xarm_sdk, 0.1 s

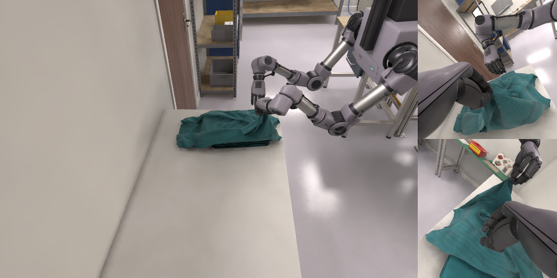R 528 -126 947, 1 6 -100, 13 99 6, 9, tips 15 35 124, 22 61 125, 5 57 125, -12 57 122, -30 58 110. L 543 83 1038, 6 -27 -96, -24 93 -28, 0, tips 14 -48 121, 21 -57 126, 5 -57 125, -11 -50 122, -29 -52 110. Base. Camera 793 1152 1868, 3 -74 -67, -100 2 -6
right.set_servo_cartesian([527.7, -126.2, 946.7, 176.4, 0.3, 172.7])
right.set_gripper_position(78)
right.move_thumb(15.0, 35.0, 124.4)
right.move_index(21.7, 60.6, 125.1)
right.move_middle(5.0, 57.2, 125.3)
right.move_ring(-11.7, 57.1, 121.9)
right.move_little(-30.4, 58.0, 109.6)
left.set_servo_cartesian([543.4, 82.7, 1037.8, -164.0, -0.2, -165.8])
left.set_gripper_position(0)
left.move_thumb(13.6, -47.9, 121.0)
left.move_index(21.3, -56.7, 125.8)
left.move_middle(5.0, -57.2, 125.1)
left.move_ring(-11.0, -50.1, 121.8)
left.move_little(-29.1, -51.9, 109.6)
base.move(0.0, 0.0, 0.0)

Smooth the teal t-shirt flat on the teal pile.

right.set_servo_cartesian([516.7, -117.6, 922.0, 178.2, 0.3, 174.5])
right.set_gripper_position(47)
right.move_thumb(15.0, 36.6, 124.4)
right.move_index(21.8, 57.8, 125.0)
right.move_middle(5.0, 56.9, 125.2)
right.move_ring(-11.7, 57.4, 121.9)
right.move_little(-30.6, 57.8, 109.6)
left.set_servo_cartesian([543.4, 82.5, 1037.8, -164.0, -0.2, -165.8])
left.move_thumb(21.0, -79.8, 100.1)
left.move_index(19.3, -32.2, 113.7)
left.move_middle(5.0, -44.4, 119.0)
left.move_ring(-11.2, -50.6, 121.8)
left.move_little(-29.3, -51.8, 109.6)
base.move(0.0, -0.1, 0.0)
